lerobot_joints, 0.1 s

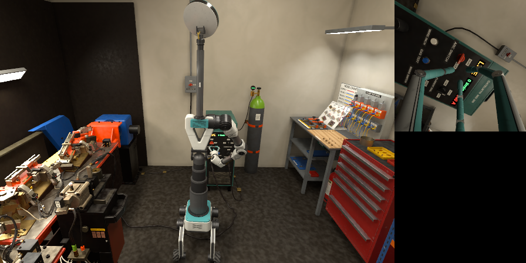R joints 29 32 -84 67 -78 -60 141, 653 -135 727, 100 5 0, 0 0 100, 34, tips 0 -24 199, 20 12 200, -20 11 200. Torso joints 359. Base. Camera -1671 -93 1830, 93 6 -36, 7 -100 0
{"j1.pos": 29.5, "j2.pos": 31.9, "j3.pos": -83.8, "j4.pos": 67.3, "j5.pos": -77.6, "j6.pos": -60.4, "j7.pos": 140.7, "grip.pos": 19, "thumb_x.pos": 0.0, "thumb_y.pos": -23.6, "thumb_z.pos": 199.5, "index_x.pos": 20.0, "index_y.pos": 11.7, "index_z.pos": 199.8, "middle_x.pos": -20.4, "middle_y.pos": 11.4, "middle_z.pos": 199.7, "t1.pos": 358.7, "forward.pos": 0.0, "left.pos": 0.0, "turn_left.pos": 0.0}

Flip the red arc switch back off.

{"j1.pos": 29.3, "j2.pos": 31.5, "j3.pos": -83.7, "j4.pos": 67.0, "j5.pos": -77.7, "j6.pos": -60.8, "j7.pos": 140.6, "grip.pos": 19, "thumb_x.pos": 0.0, "thumb_y.pos": -23.3, "thumb_z.pos": 200.1, "index_x.pos": 20.2, "index_y.pos": 11.8, "index_z.pos": 199.9, "middle_x.pos": -20.6, "middle_y.pos": 11.5, "middle_z.pos": 199.7, "t1.pos": 358.7, "forward.pos": 0.0, "left.pos": -0.2, "turn_left.pos": 0.0}
